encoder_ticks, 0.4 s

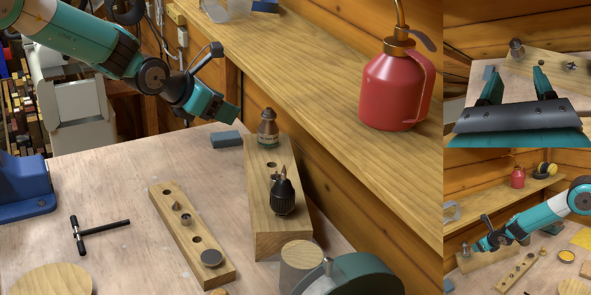R joints -21 41 95 12 -9 11, 850 83 193, 81 9 -58, 10 -99 -1, 56. Torso joints 734. Camera 498 -794 703, 31 78 -54, 93 -38 -2
1804,2509,3129,2190,1949,2176,56,734

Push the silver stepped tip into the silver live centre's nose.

1797,2486,3166,2197,1939,2184,56,734
